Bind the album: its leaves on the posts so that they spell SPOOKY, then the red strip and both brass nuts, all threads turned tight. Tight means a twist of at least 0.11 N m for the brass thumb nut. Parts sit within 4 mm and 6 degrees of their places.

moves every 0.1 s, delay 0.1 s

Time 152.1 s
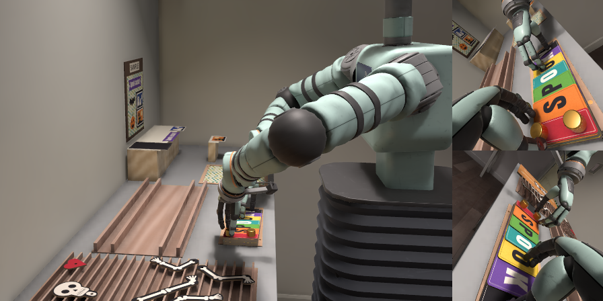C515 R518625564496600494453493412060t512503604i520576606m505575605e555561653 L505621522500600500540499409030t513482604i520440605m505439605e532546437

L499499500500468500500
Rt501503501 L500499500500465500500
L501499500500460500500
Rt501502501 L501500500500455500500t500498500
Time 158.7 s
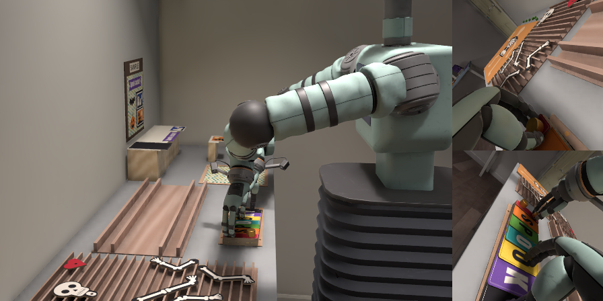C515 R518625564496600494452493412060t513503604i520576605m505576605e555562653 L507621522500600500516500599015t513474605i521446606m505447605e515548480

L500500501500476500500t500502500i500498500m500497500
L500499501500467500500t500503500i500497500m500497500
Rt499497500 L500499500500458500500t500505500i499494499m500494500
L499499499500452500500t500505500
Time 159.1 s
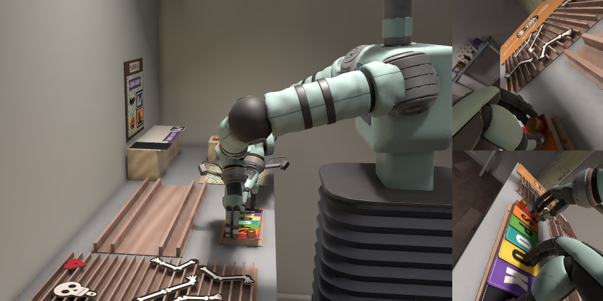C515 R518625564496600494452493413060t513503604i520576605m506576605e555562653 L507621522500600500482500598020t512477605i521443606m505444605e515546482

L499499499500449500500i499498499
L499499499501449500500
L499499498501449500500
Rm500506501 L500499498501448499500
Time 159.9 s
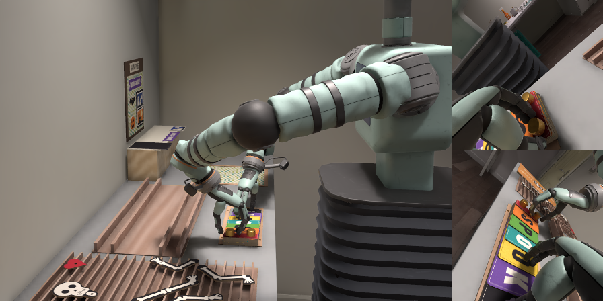C515 R518625564496600494452493412062t513503604i520576605m505578605e555562653 L506621522500600499404500471029t512481605i520440605m505440605e518547461

Rm500503501 L501498499501449500500
Rm500501501 L502499500501450500500
Rt499498499m500499501 L502499501501454500500e513490471
Rm500498501 L502498501501460500500
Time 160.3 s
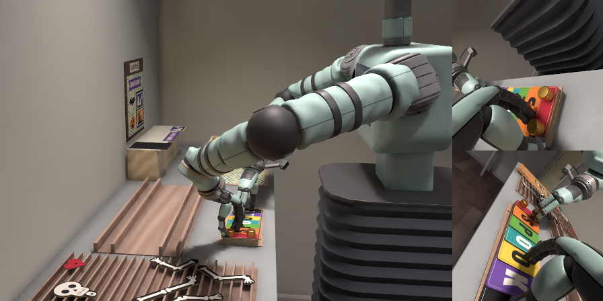C515 R518625564497600495452494412064t512502605i520576605m505581605e555562653 L506621522500600499445500416029t512481605i520440605m505440605e524545448

Rm500497501 L502498501501465500500
Rt500499499m500496501 L501499501500469500500
Rm500495501 L500500500500471500500
Ri499499501m500494501 L501499500500471500500e507504490
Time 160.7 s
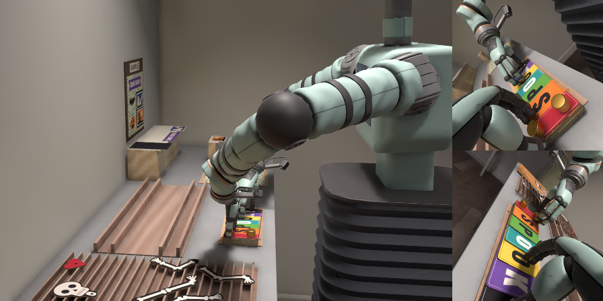C515 R518625564496600494452493412064t512501604i520576605m505581605e555562653 L506621521500600499504499400029t512481605i520440605m505440605e525535443

Rm500493501 L502498501501472499500
Rt500501500m500492501 L499498499501471500500
Rm500491500 L498499499500472501500
Rm500490500 L499499500500472501500
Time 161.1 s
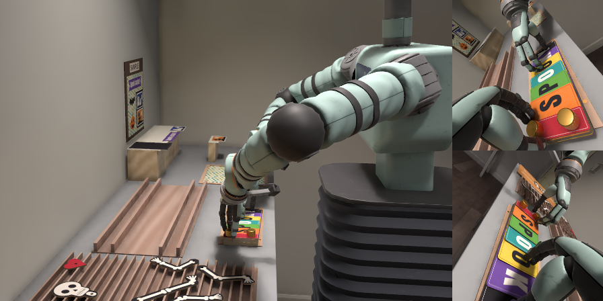C515 R518625564496600494452492412064t512501604i520576606m505580606e555562653 L506621521501600500546500411029t512481605i520440605m505440605e533548436

Rm500490500 L500499501500470500500
Rt501501501 L500499500500466500500
Rm500492500 L501499500500460500500
Rt501502501 L501500501500455500500
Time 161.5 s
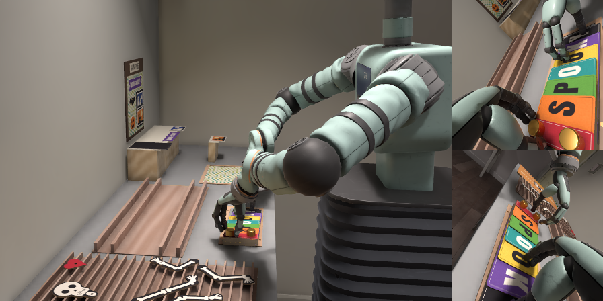C515 R518625564496600493453492412062t512502604i520576606m505576605e555562653 L506621521500600500578500437029t512481605i520440605m505440605e537558436

L501500502500451500500e507543531
Ri500499499m501495500 L502500501499449500500
Rt501503500 L502501501499454500500
L501501502499462500500
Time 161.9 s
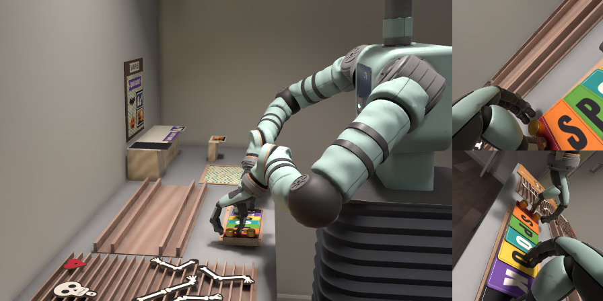C515 R518625564496600494453493412060t512502605i520576605m505573605e555562653 L506621521500600501600500505029t512481605i520440605m505440605e542576448

Rm500497501 L501500502499471499500e520532536
L501500501499480500500
Rm500497501 L502500501499489500500e515516519
Rt501504501i500500501m500498502
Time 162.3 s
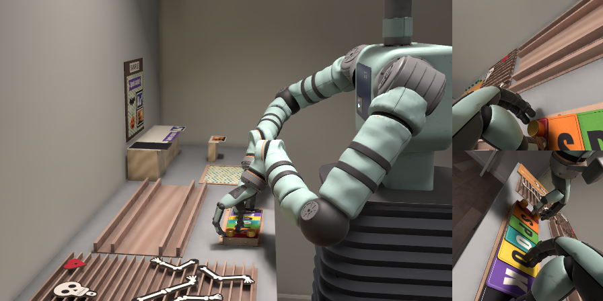C515 R518625564496600494452493412060t513502604i520575605m506574605e555562653 L506621521500600501587500549029t512481605i520440605m505440605e550591463

Lm500499500
Rm499498501 L500500500
Ri500501500m499498501
Rt501503500
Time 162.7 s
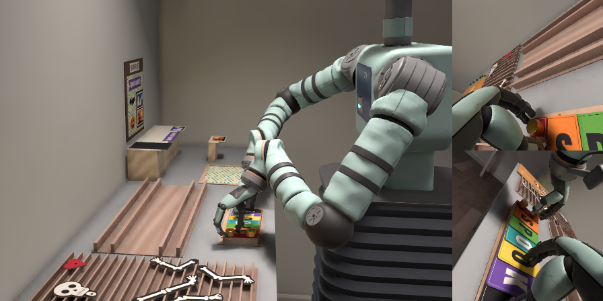C515 R518625564496600494452493412059t513503605i520575606m506574605e555562653 L507622521500600500586500552029t512481605i520440605m505440605e552593465

Rm499499501 L500499501e509507506
Le519513512
L500499499e522514513
Le516510510
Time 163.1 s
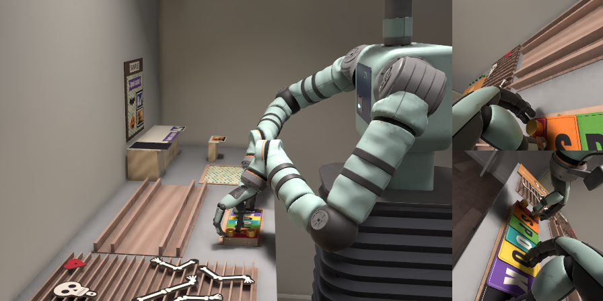C515 R518625564496600494453493412060t513503605i520576605m506575605e555561653 L507622522500600501586500552029t512481605i520440605m505439605e556595467

Rt501503500m499499501
hold
Rm499500501
hold
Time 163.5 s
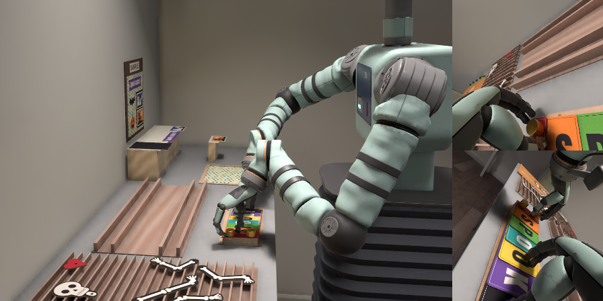C515 R518625564496600494453493412060t513503604i520576605m505575605e555562653 L507622522500600500586500552029t512481605i520440605m505440605e560598470

Lt500499500m500501500
Ri501499500 Lt500495500i500504500m500505500
hold
Lt500495500i500504500m500505500
Rm500501501 Lt500496500i500504500m500505500
Ri500499500 L501498500500505500500t500497500i500504500
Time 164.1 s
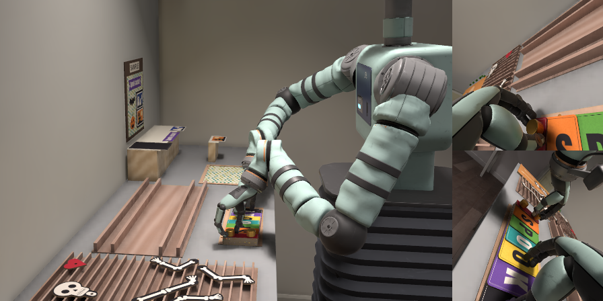C515 R518625564496600494453493412060t513503604i520576605m505575605e555561653 L507622522500600500586500552019t512476605i520444605m505445605e560598470

L501498499499512500500t500499499i500499500m500500499
Rm499501502 L500499499500520500500t501495499i500500499m500502499
Ri500498500 L501499499500529500500
L500498499500537500500t500495499i500501500
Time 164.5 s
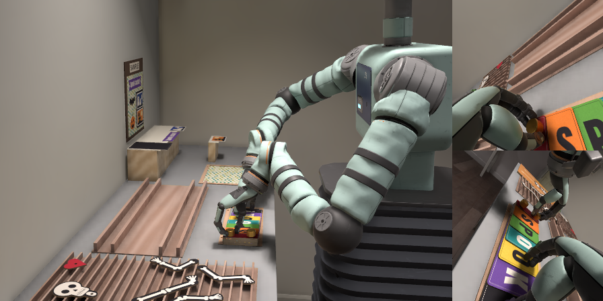C515 R518625564496600494452493412060t513503604i520576605m505575605e555561653 L507622522500600499595500530016t513475604i520445605m505447605e556594462

L500498500501543500500i500502500m500502499e473452452
L499497500501545500500m500503499
L499497500500545499500
Ri499500500 L499497501500542499500
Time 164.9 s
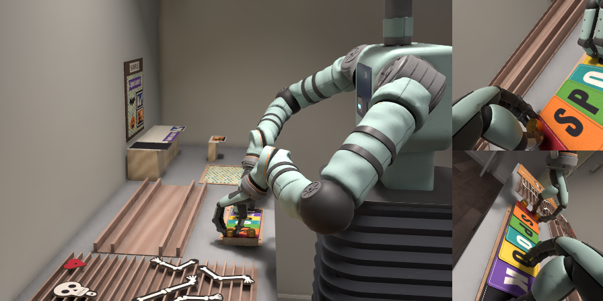C515 R518625564496600494453493412059t513503604i520575605m505575605e555562653 L507622521499600499594500467015t513474604i520445605m505447605e545575442

Rm500502501 L499497501501537500500
L499497501501533500500
L499498501501530499500
Rm500502502 L500498501501527499500
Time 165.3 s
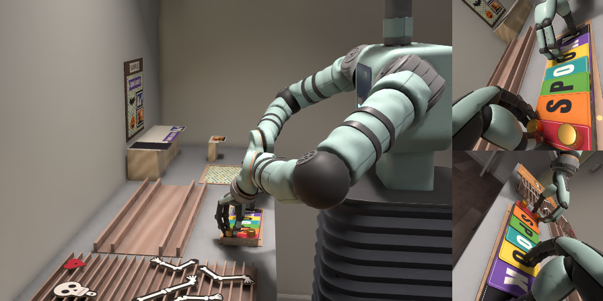C515 R518625564496600494452493412060t513503604i520575605m505575605e555562653 L506622521500600499563500422015t513474604i520446605m505447605e541561435

Rt501504501m500503502 L500498501500526500500
L500498501500526500500
L500498501500526500500m500501500
L500498501500527500500t499495499
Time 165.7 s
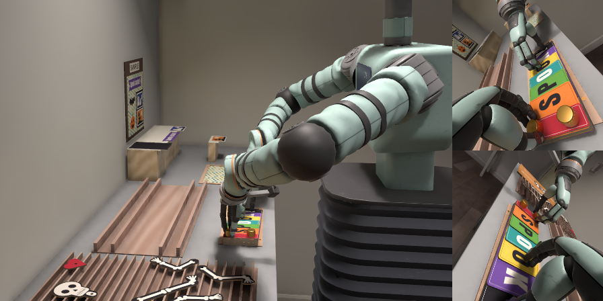C515 R518625564496600494452493412059t513503605i519575605m505575605e555561653 L506621521500600500523500403015t513475604i520446605m505447605e532547436

Ri501500500 L500498501499529500500m500502499
L501499502499531500500
Rt501503500 L501499502500532500500
L501498501500535500500m500501500
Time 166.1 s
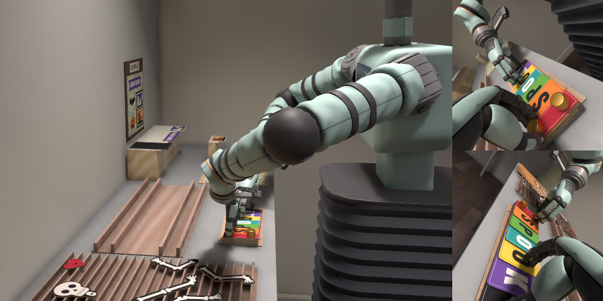C515 R518625564496600494452493412059t513503605i520575605m505575605e555561653 L506621521499600499484499401015t513475605i520446605m505448605e529545440

L501499501500538499500
Rm499503501 L501499501499544499500
L501499501499549500500
Rm499504501 L501500501500551500500
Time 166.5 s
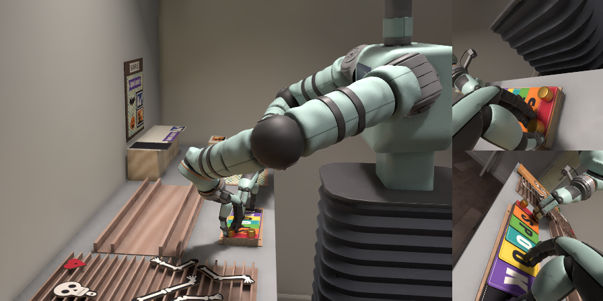C515 R518625564496600494452493412059t513503605i520575605m505575605e555562653 L506621522500600500423500436015t513475605i520446605m505448605e523550453

L501500501499551500500
L501499500499551501500e486496542
Ri499501500 L501500500499552501500
L501500500499552501500
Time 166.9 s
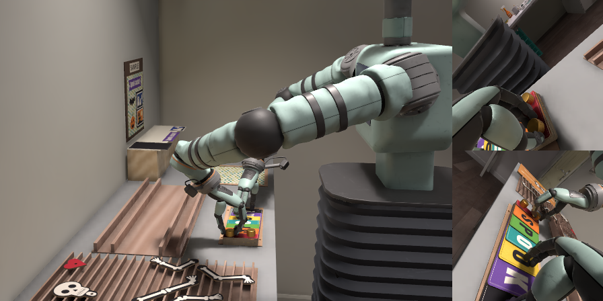C515 R518625564496600494452493412059t513503605i520575605m505576605e555561653 L506621522500600501400500498015t513475605i520446605m505448605e518549466

Rm500503501 L501499500499552501500t498494499i499502500
L501500500499552501500i499503500
Rt501502500 L501500500499552501500
L501500500499551501500
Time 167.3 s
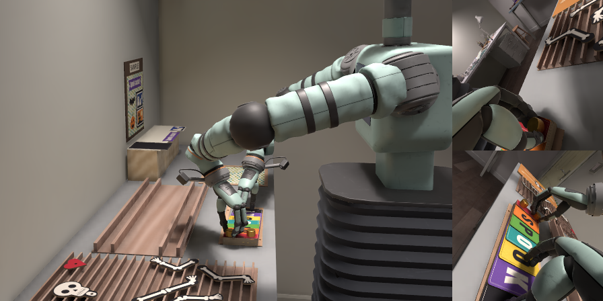C515 R518625564497600494452493412060t513504605i520576605m505576605e555561653 L507621522500600501435500576014t511473605i520445605m505448605e516549480

Ri500499500 L501500499499550501500t501497499i500502500
Rt501501500 L500500499499545501500t501499499i500502499
Ri501499501 L500500499500538501500
Rm500502502 L500499499500529500500i500503499
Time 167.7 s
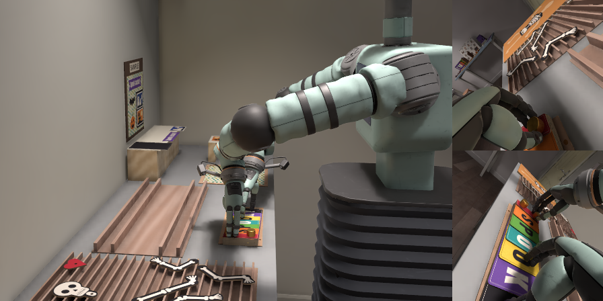C515 R518625564496600494452493412060t513504604i520576605m505576605e555561653 L507621522500600500492500600014t511473604i520444605m505448605e516550481

L499499499500520500500t501497500i499505499
L499500500500512500500t501497499m500502499
Rt501501501m499502501 Lt501496499
Ri501499500 L499499500
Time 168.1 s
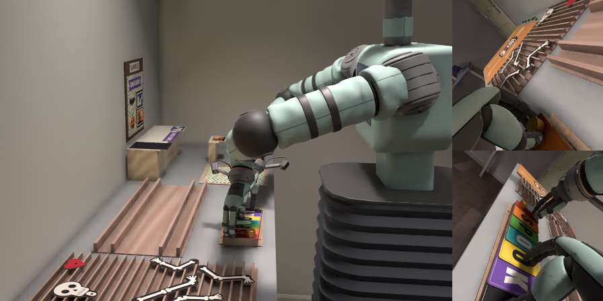C515 R518625564496600494452493412060t513503604i520576606m506576606e555562653 L507622522500600499520500598013t512473604i520445605m505448605e517553478

hold
Rt501500500 Lt501497500i500504499m500501500
Ri500499499 L499499500501499501500t501499500i500502500
L499499501t500500499i500499500m500499500
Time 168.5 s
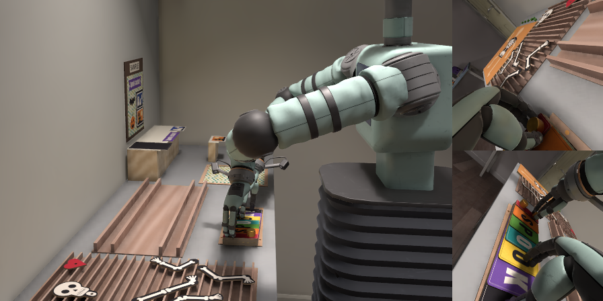C515 R518625564496600494452493412060t513503605i520575606m505576605e555561653 L507621522500600500519500598014t511473604i520445605m505448605e517553477

L499500501500494501500t500501500
L499500501500487500500t500502500i500498500m500498500
Ri500501500 L499499501501478500500t500502500i500497500m500498500
L499499500501470500500t500504500i500496500m500497500
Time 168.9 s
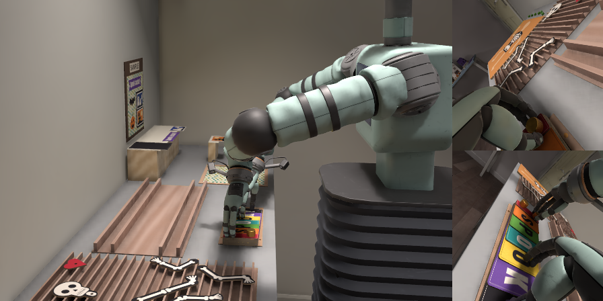C515 R518625564496600494452493412059t513503605i520575605m505576605e555561653 L507621522499600500501500600019t511475604i520443605m505445605e516551480

L499499500500461500500t501506500i500496500m500494500
L499499500500454499500i500498500m500494500
L500499500501451499500m500495500
L500499499501449500500m500497500
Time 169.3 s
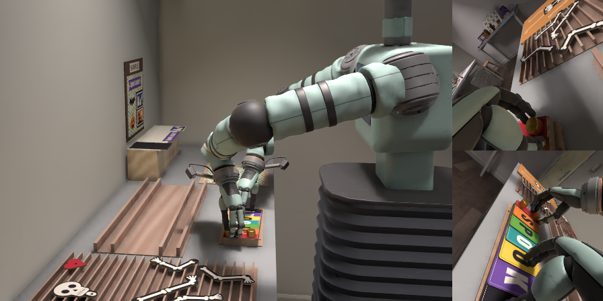C515 R518625564496600494452493412059t513503605i520575605m505576605e555561653 L506621522500600500447500585028t512480604i520439605m505440605e516548482

Rm500502501 L499499499500449500500
Rt501500500 L499499499500450499500i500501500
L500499500501450499500
L502499502501449500500i497504499m500501500
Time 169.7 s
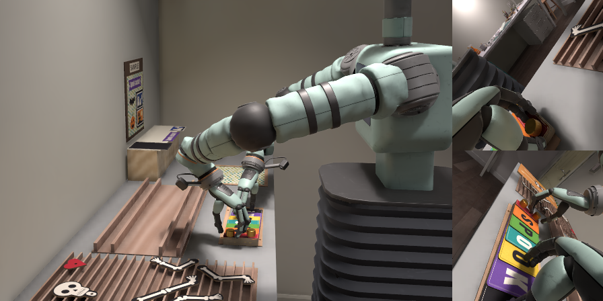C515 R518625564496600494452493412061t513501604i520575605m505575605e555561653 L506622521499600499401500513031t512481604i523437606m505438605e517549471

Ri500500501m500504502 L502498503501449500500i497505499m500502500
Rm501504502 L501498503502449500500i496504499
Rt501503501 L501498505502448500500i494502499m500502500
Ri501502500 L500499506501448500500i495499500m500504500
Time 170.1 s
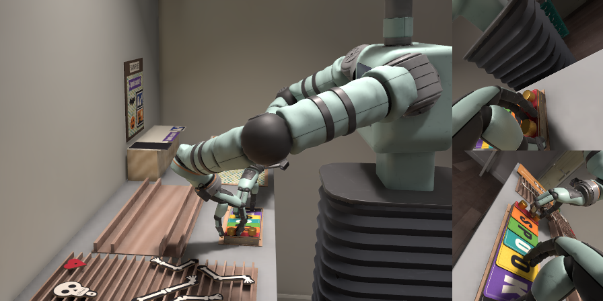C515 R518625564496600494452493412061t513502604i519575606m505577606e555562653 L506621521499600500415499447029t512481604i521442605m505437605e521550458

L501499502501451500500i499498500e516495465
Rt501502500 L501498500501455500500m500501500
Rt500501500m500499501 L501499499501460500500i501500500
Ri500499500 L501499499501465501500i501501501m500499500
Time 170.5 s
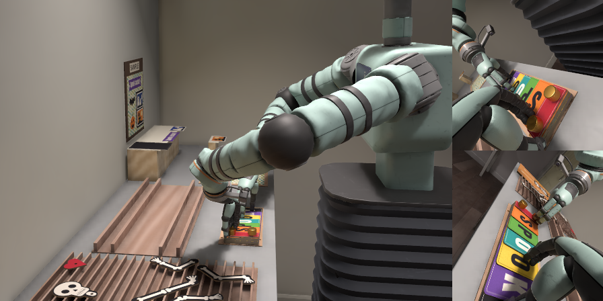C515 R518625564496600494452493412061t513503605i520576606m505578606e555562653 L506621522500600499473499404028t512481604i519439605m505441605e527548444

Rm500499501 L501499499501467500500
L500498500501468499500
Rm500498501 L500499500501469500500
L500499500500469500500
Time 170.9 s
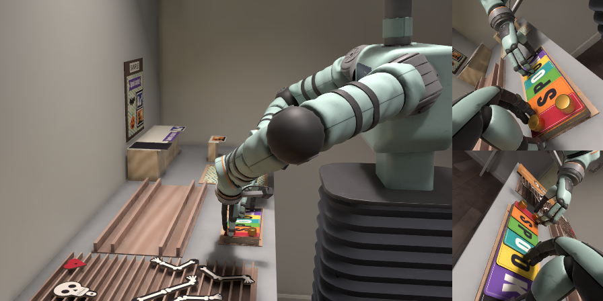C515 R518625564496600494452493412061t513503605i520576606m505578606e555562653 L506621522500600500528500404028t512481604i520440606m505440605e532546437

Rm500498501 L500499499500469500500
Rm501497500 L499499499501469500500
L499499500501468500500i500500499
Ri500500499 L500499500500465500500
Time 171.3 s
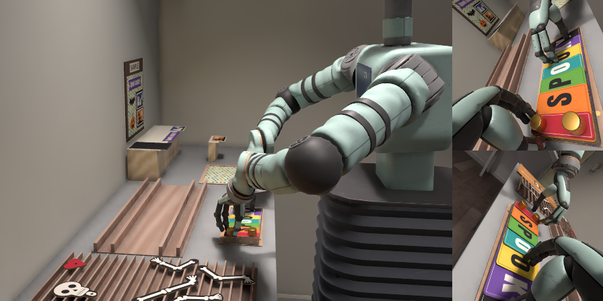C515 R518625564496600494452493412061t513503605i520575606m505577605e555562653 L506621521500600500565500424028t512481604i520440606m505440605e537555434

Rt499502499m500497500 L501499500500461500500
Rt499502500 L501499500500456500500
Rm500496501 L502500500499453500500
Ri500500501 L502500501499451500500
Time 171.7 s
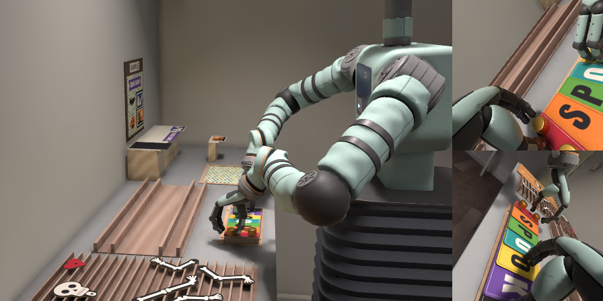C515 R518625564497600494452493412061t513502604i520575604m505577605e555562653 L506621521500600501597500476028t512481604i520440605m505440605e543570440

Rt499503500 L501500501499455500500
Ri500501501 L501501501499461500500
L501501501499470500500
L501500501499479500500t501500500
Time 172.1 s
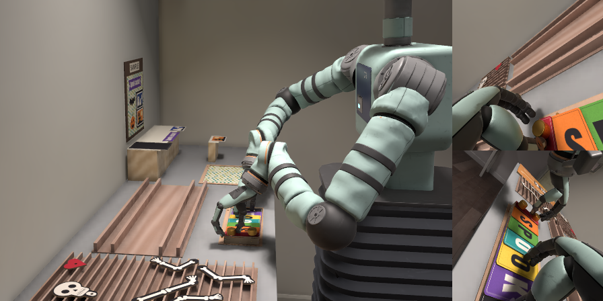C515 R518625564496600494452493412061t513503604i520576605m505577605e555562653 L506621521499600501592500539029t512481604i520440605m505440605e552590459

Rm500495501 L500500501499488500500
Rt499503501m500494501 L500500501499495500500
hold
hold
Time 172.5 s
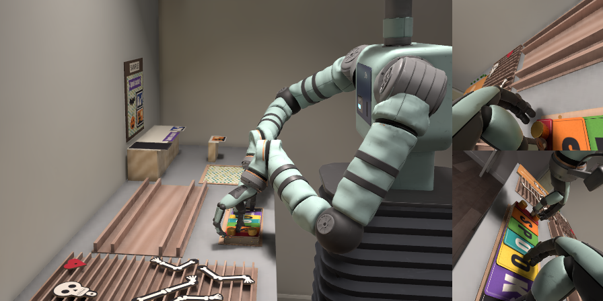C515 R518625564496600494452493412061t513503604i520575606m505577605e555562653 L506621522499600500585501553029t512482604i520440605m505440605e558597469

Rm500494500
Rm500493500
Ri500501499 Lt502499500
L501500500
hold
Lt501498500
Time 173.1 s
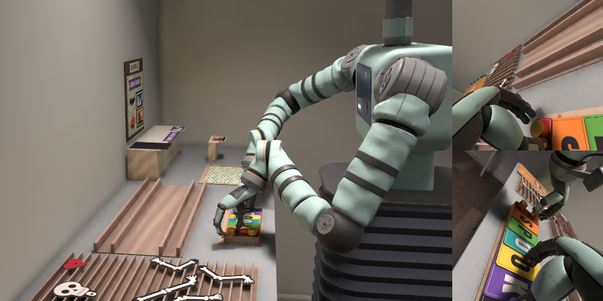C515 R518625564497600494452493412060t513503605i520575605m505575605e555562653 L507622522499600500585501553029t513482604i520440605m505440605e558597469

L500499501
hold
Rm501496501 L500497500500502500500t500500501i500499500m500499500
Rt499504500 L500492500500509500500
Ri500501501 L500488500500518500500
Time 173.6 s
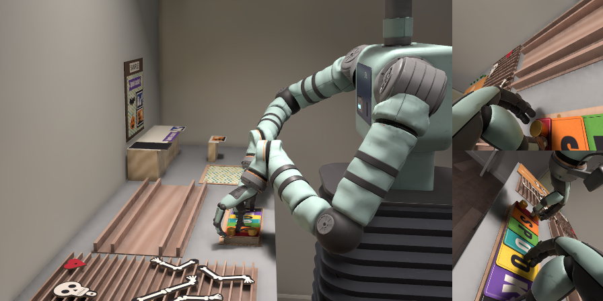C515 R518625564497600494452494412060t513503605i520575605m505575605e555562653 L507621522499600500586501552029t513482605i520440605m505440605e558597469

L500488500500529500500
Rm500496501 L501490500500538500500t499500499
Rm500496501 L501493501500544500500t499501499
L500497501501547499500
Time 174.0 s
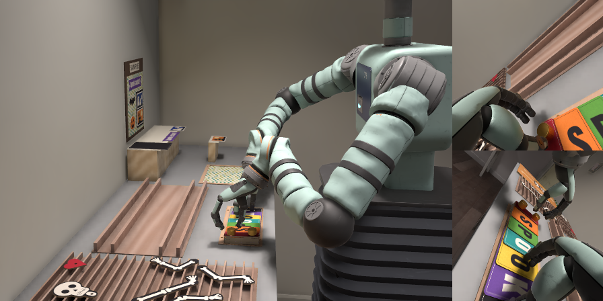C515 R518625564496600494452493412060t513503605i520576606m506575605e555562653 L507617522499600500599501513030t513482605i520439605m505439605e548585453

Rm500497501 L500499501501548499500e487453462
L501498501501548500500
L501498501501548500500
Ri501500499 L500499501500548499500
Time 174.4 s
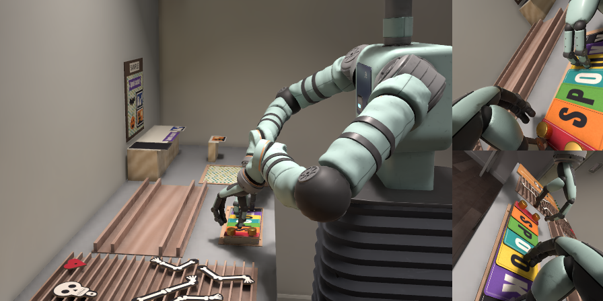C515 R518625564496600494452493412060t513503605i520576606m506575605e555561653 L507617523500600500577500437031t513483604i520439605m505439605e541562435

L500499501500548499500
L499499501501547500500
Rt499504500m499498501 L498498501501547500500
L498498502500547500500e484495518
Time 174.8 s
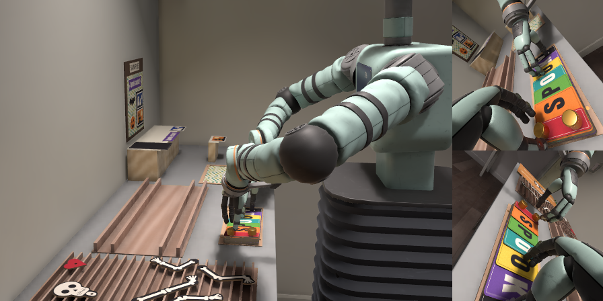C515 R518625564496600494452493412060t513503604i521575605m506575605e555562653 L507617523500600499516499401031t513483604i520439605m505439605e531546437

Ri499500501 L499498503501547500500
Rm500498501 L500499503501545499500
L500504502500538500500
L500508501500530500500
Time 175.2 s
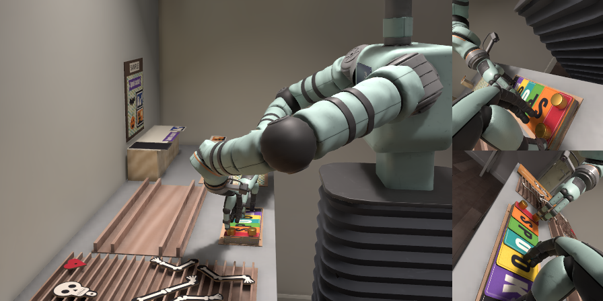C515 R518625564496600494452493412060t512503604i520575606m505575605e555562653 L507617524500600500449501414031t513483604i520439605m505439605e526550447

L501510501500523500500
L501509500500516501500
L500505500
hold
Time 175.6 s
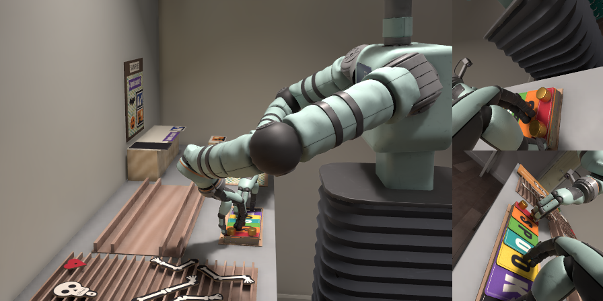C515 R518625564496600494452493412060t512503604i520576606m505575605e555562653 L507621524500600501425501434031t513483604i520439605m505439605e524553453

Ri500500499m501498500 L500499500499500500500
hold
Rm501499501
Ri499500500 L500499499t500496500i500503500m500504500
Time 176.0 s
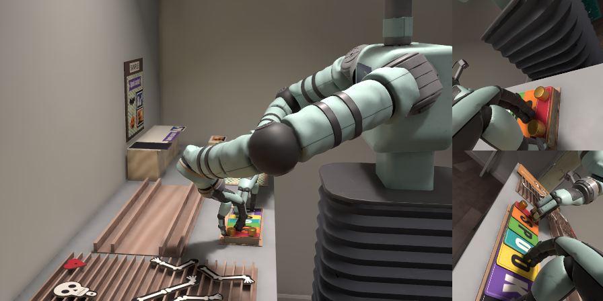C515 R518625564497600494452493412060t512503604i520576605m505575605e555562653 L507622524500600500425500434031t513483604i520439605m505439605e524553454

L501500498t500495500i500504500m500505500
L502500498m500505500
Lt500496500i500504500m500505500
Ri500500501 Lt500496500m500505500
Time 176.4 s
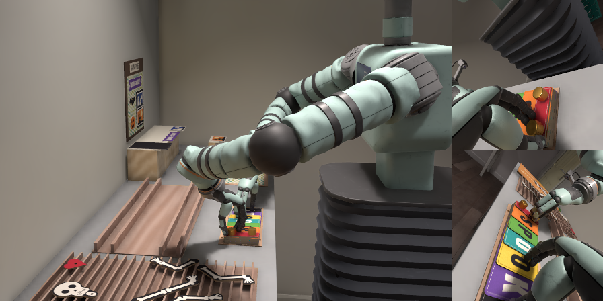C515 R518625564496600494452493412060t513503604i519576605m506576605e555562653 L507622523500600500425500434022t513478604i520443605m505444605e524553453

Lt500496500i500504500m500505500
Rt499504501 Lt500501500i500504500m500505500
Li500504500m500501500
Lt500498499i500499500m500502499
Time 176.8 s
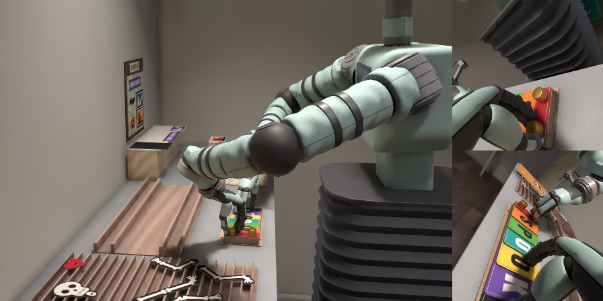C515 R518625564496600494452493412060t513504605i519576606m506576605e555562653 L507622523500600500425500434017t513477605i520447605m505448606e524553453

Ri501500500 Lt501485496i499504499m500507497
Rm500499501 Lt502475492i498509497m499512495
Rt499503500 Lt503471488i498513495m499515492
Li499511495
L500499501500501500500t502477491i499509497m499514494
